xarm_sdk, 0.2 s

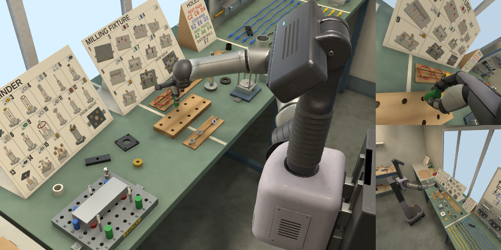R 508 -471 918, 0 0 -100, 50 -87 0, 13, tips 12 27 104, 20 52 105, 5 52 105, -8 36 48. Base. Camera 54 645 1819, 26 -72 -65, -94 -34 -1
arm.set_servo_cartesian([508.1, -470.7, 918.2, -180.0, -0.3, 29.7])
arm.set_gripper_position(132)
arm.move_thumb(12.2, 26.7, 104.3)
arm.move_index(20.4, 51.5, 105.3)
arm.move_middle(5.3, 52.2, 104.8)
arm.move_ring(-8.2, 35.5, 47.6)
base.move(0.0, 0.0, 0.0)

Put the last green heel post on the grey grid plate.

arm.set_servo_cartesian([519.7, -421.7, 951.2, -180.0, -0.2, 29.7])
arm.set_gripper_position(0)
arm.move_thumb(13.9, 39.0, 100.4)
arm.move_index(18.8, 43.9, 102.7)
arm.move_middle(5.3, 47.6, 102.7)
arm.move_ring(-8.2, 35.1, 48.0)
